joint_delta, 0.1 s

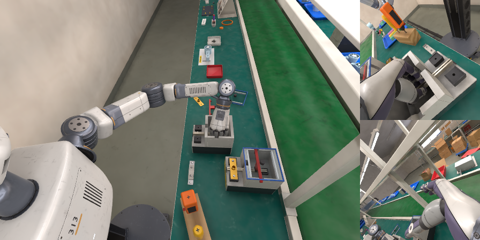R joints 37 46 -7 120 -107 52 -100, 555 -171 387, 20 97 -16, 98 -19 7, 96, tips 15 -12 123, 21 106 124, 4 106 125, -13 107 122, -28 104 102. L joints 66 48 -58 68 107 -103 -92, 542 322 89, -4 3 -100, 41 91 1, 5, tips 16 -36 124, 20 -57 125, 4 -55 125, -13 -51 122, -28 -53 109. Torso joints 592. Camera 419 -144 774, -3 65 -76, 99 -10 -12

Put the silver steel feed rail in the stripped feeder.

L497501500501500502499495t499499500i500501500m500500500l501500500
